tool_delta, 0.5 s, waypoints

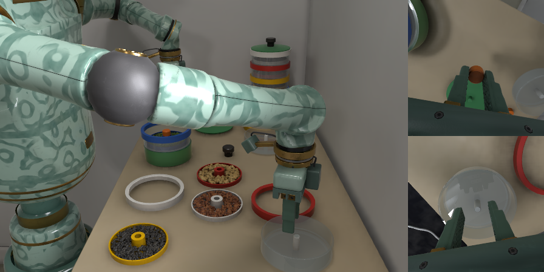R 144 430 594, 1 100 0, 38 -1 93, 36. L -113 381 1192, 0 100 0, -13 0 99, 22. Base. Camera 1324, -1 40 92, 100 4 0

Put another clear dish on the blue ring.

R486501547500500500500 L500500500500500500478 B500500500
